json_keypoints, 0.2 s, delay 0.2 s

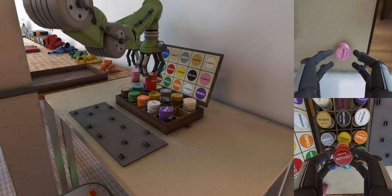R 401 -53 939, 1 -1 -100, -100 3 -1, 36, tips 19 -26 146, 18 26 146, -18 24 146, -18 -24 146. L 562 286 890, -1 0 -100, -1 100 0, 49, tips 19 33 146, 18 -33 146, -18 -33 146, -18 33 147. Base. Camera -155 -707 1189, 58 71 -39, 78 -63 1
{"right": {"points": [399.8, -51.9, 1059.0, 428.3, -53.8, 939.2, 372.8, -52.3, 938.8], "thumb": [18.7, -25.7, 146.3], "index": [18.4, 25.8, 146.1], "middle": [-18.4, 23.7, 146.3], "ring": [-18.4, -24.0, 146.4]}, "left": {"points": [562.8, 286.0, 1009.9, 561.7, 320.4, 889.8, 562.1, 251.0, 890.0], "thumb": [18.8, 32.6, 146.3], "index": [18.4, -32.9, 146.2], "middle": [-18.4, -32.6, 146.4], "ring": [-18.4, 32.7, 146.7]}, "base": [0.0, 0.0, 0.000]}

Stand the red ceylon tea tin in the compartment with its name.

{"right": {"points": [390.5, -25.1, 1046.7, 411.2, -24.9, 926.8, 370.4, -25.1, 926.7], "thumb": [18.3, -15.4, 143.6], "index": [18.4, 9.7, 141.3], "middle": [-18.4, 8.8, 142.0], "ring": [-18.4, -7.5, 141.0]}, "left": {"points": [563.5, 286.3, 1000.4, 563.3, 321.7, 880.5, 563.8, 251.9, 880.2], "thumb": [18.8, 32.2, 146.4], "index": [18.4, -32.4, 146.2], "middle": [-18.4, -32.3, 146.4], "ring": [-18.4, 32.2, 146.5]}, "base": [-0.1, -0.1, 0.000]}
